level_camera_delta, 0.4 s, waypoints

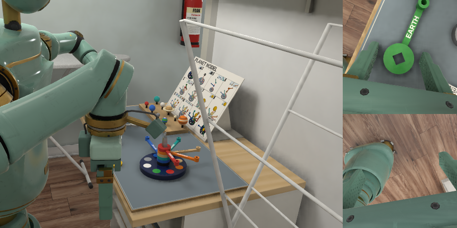R -91 356 516, 0 100 0, 15 0 -99, 110. L -248 576 1321, -30 87 40, 81 1 59, 62. Base. Camera 601, 2 36 93, 100 -7 0

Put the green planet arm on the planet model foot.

R500500500 L500501500500500500460 B500500500
